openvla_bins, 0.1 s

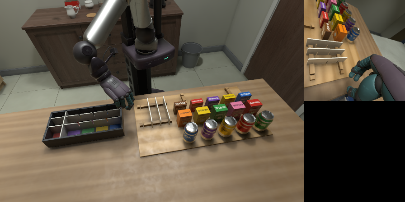R -109 12 666, 4 68 74, 84 37 -39, 18, tips 14 30 124, 24 64 126, 7 63 126, -10 40 66, -21 39 59. Base. Camera 623, -3 -67 -74

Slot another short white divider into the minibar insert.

140 128 129 127 108 108 50 128 128 128 128 128 128 128 128 128 128 128 128 128 128 128 128 128 128
